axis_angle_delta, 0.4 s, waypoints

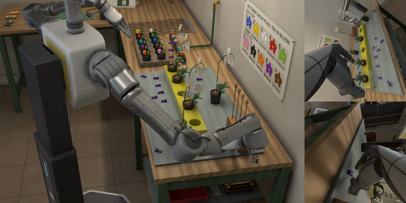R 523 -405 31, 40 58 -71, -82 57 0, 14, tips 16 29 122, 18 72 123, 7 47 81, -11 44 72. L 463 381 332, 50 5 -86, -9 100 0, 55, tips 11 -2 134, 16 -100 135, 7 -47 80, -11 -44 71. Base. Camera -464 -1378 1163, 45 71 -54, 84 -54 -2

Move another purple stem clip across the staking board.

right position: 0.0 0.0 -1.5; rotation: -0.69 0.73 0.02 0.5; gripper: 1.5; thumb: 0.0 0.0 0.0; index: -0.1 0.0 0.0; middle: 0.0 0.0 0.0; ring: 0.0 0.0 0.1
left position: 0.0 0.0 0.0; gripper: 5.5; thumb: 0.0 -0.1 0.0; middle: 0.0 0.0 0.0; ring: 0.0 0.0 0.0
base: 0.0 0.0 0.0
